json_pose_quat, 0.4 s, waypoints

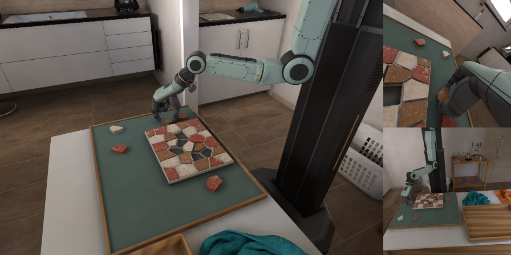R 513 -215 31, 0 0 -100, 91 -41 0, 24, tips 19 26 148, 20 86 150, 8 52 87, -14 49 78. Base. Camera 713 590 554, -30 -77 -57, -93 37 -1
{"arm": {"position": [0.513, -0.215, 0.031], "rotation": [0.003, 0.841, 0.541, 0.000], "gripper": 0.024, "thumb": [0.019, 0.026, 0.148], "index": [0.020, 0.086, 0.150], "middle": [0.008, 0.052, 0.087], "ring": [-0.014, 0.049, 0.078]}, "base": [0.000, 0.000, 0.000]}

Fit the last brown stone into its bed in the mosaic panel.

{"arm": {"position": [0.513, -0.209, 0.050], "rotation": [0.003, 0.840, 0.542, 0.004], "gripper": 0.009, "thumb": [0.020, 0.041, 0.145], "index": [0.022, 0.071, 0.147], "middle": [0.008, 0.052, 0.081], "ring": [-0.014, 0.049, 0.073]}, "base": [0.001, 0.000, 0.000]}
